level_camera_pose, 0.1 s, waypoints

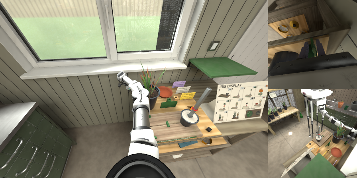R 1 647 679, 47 88 6, -13 0 99, 26. Base. Head 9 42. Camera 683, 0 67 74, 100 0 0
R500662420547588506487500599026 B500500500 E500500

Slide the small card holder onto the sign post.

R500662420547588506487500599000 E504500
